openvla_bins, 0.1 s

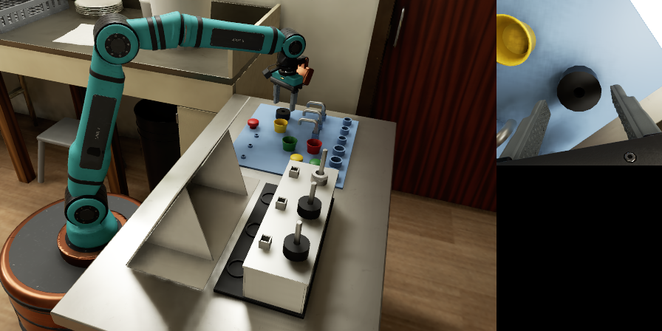R 130 -223 1493, -4 81 59, -68 -45 58, 68. Base. Camera 748, 3 -81 -58

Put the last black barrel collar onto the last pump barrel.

127 134 132 128 128 128 158 128 128 128
